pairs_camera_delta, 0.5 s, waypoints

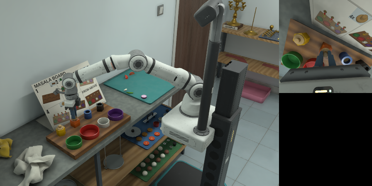R -371 127 1604, -1 86 52, 12 -51 85, 15. Base. Camera 1043, 1 -86 -52

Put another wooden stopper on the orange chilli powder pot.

position x=+0 y=+8 z=+5 rotation rx=+0.0 ry=-0.3 rz=-0.1 grip=-6 | base forward=+0 left=+0 turn_left=+0.0
